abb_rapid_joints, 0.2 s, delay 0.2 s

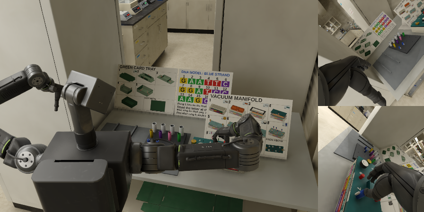R joints 52 96 -66 86 141 -61 -80, 411 -496 930, 10 10 -99, 61 78 14, 23, tips 11 23 104, 20 58 105, 5 59 105, -8 33 55, -18 33 50. L joints 145 68 -107 126 106 -75 35, 398 208 1173, 0 0 -100, -91 42 0, 81, tips 13 10 103, 18 -89 104, 3 -90 105, -11 -90 102, -24 -88 86. Torso joints 683. Base. Camera -674 -291 1780, 86 6 -50, 5 -100 -4
T_ROB_R: MoveAbsJ [52.0,96.3,-66.0,85.6,140.7,-60.7,-80.5], vmax, fine, tool0;
T_ROB_R: g_MoveTo 22.6;
T_ROB_R: Set_thumb [11.3,23.3,103.6];
T_ROB_R: Set_index [19.8,58.3,105.0];
T_ROB_R: Set_middle [5.4,58.5,105.4];
T_ROB_R: Set_ring [-8.0,33.5,55.4];
T_ROB_R: Set_little [-17.5,32.8,49.7];
T_ROB_L: MoveAbsJ [145.0,68.1,-106.9,125.8,105.8,-75.3,34.8], vmax, fine, tool0;
T_ROB_L: g_MoveTo 80.6;
T_ROB_L: Set_thumb [12.7,10.3,103.3];
T_ROB_L: Set_index [17.7,-89.0,104.3];
T_ROB_L: Set_middle [3.3,-89.5,105.2];
T_ROB_L: Set_ring [-10.5,-90.1,102.1];
T_ROB_L: Set_little [-23.7,-87.9,85.7];
Set_torso [682.7];
Set_base [0.0,0.0,0.0];

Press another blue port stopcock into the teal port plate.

T_ROB_R: MoveAbsJ [51.6,95.6,-66.9,84.8,141.6,-60.4,-81.7], vmax, fine, tool0;
T_ROB_R: g_MoveTo 36.6;
T_ROB_R: Set_thumb [19.1,8.6,106.2];
T_ROB_R: Set_ring [-8.0,33.6,54.9];
T_ROB_R: Set_little [-17.0,32.2,49.9];
T_ROB_L: MoveAbsJ [145.0,67.6,-106.9,125.5,105.9,-75.3,34.9], vmax, fine, tool0;
